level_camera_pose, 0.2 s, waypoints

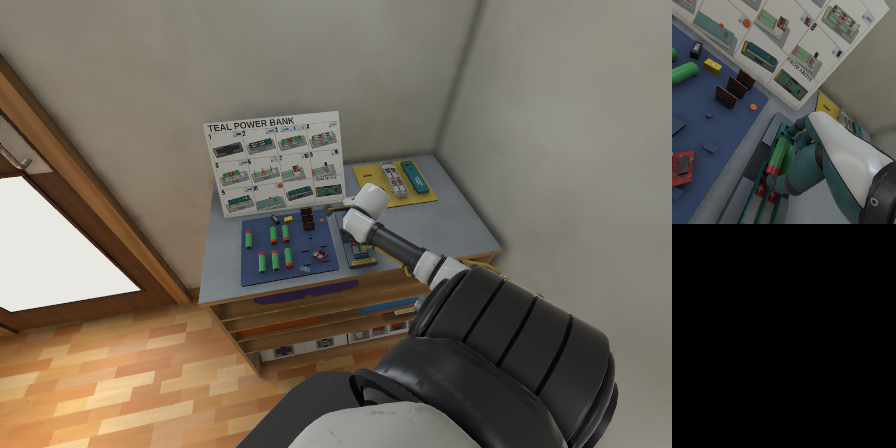R 48 657 580, 0 100 0, -20 0 98, 40, tips 15 9 124, 14 84 125, 6 45 63, -10 42 56, -22 42 51. Base. Head -46 48. Camera 1523, 0 75 66, 100 0 0
R512664395500600500480500598040t500500500i500500500m500500500r500500500l500500500 B500500500 E500500

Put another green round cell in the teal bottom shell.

R512665395500600500480500598025t501516499i501485499
